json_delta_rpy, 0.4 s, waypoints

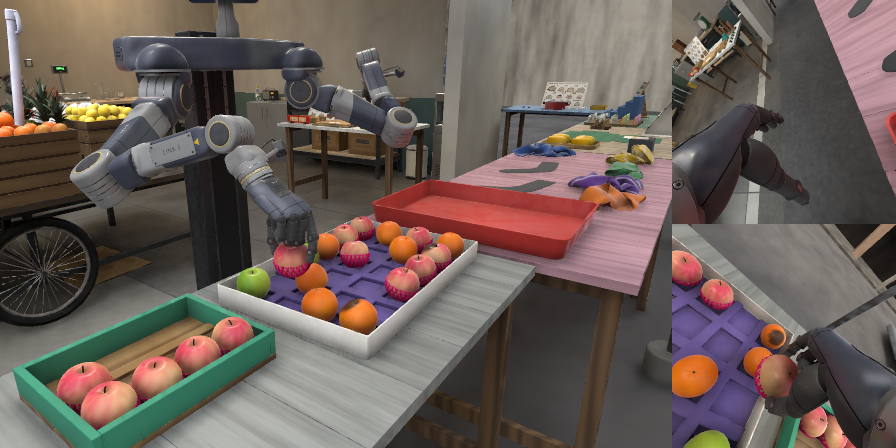R 588 -216 940, 0 1 -100, 96 29 0, 41, tips 15 8 124, 16 84 126, 6 44 63, -10 41 57, -21 41 52. L 43 577 1069, 0 0 -100, 50 -87 1, 96, tips 15 12 123, 21 -106 124, 4 -106 125, -13 -107 122, -28 -104 102. Base. Camera 1243 -681 1257, -72 62 -31, 66 75 -1

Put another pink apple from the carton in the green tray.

{"right": {"position": {"x": 0.0, "y": -121.3, "z": 6.1}, "rotation": {"roll": -0.5, "pitch": 0.0, "yaw": -21.7}, "grip": 0.27, "thumb": {"thumb_x": 1.1, "thumb_y": 19.0, "thumb_z": -1.9}, "index": {"index_x": 1.3, "index_y": -20.2, "index_z": -2.2}, "middle": {"middle_x": 0.0, "middle_y": 0.4, "middle_z": -0.7}, "ring": {"ring_x": -0.2, "ring_y": 1.1, "ring_z": -1.1}, "little": {"little_x": 0.1, "little_y": 0.9, "little_z": -0.8}}, "left": {"position": {"x": 0.0, "y": -0.1, "z": 0.1}}, "base": {"forward": -0.2, "left": -0.1, "turn_left": 0.0}}
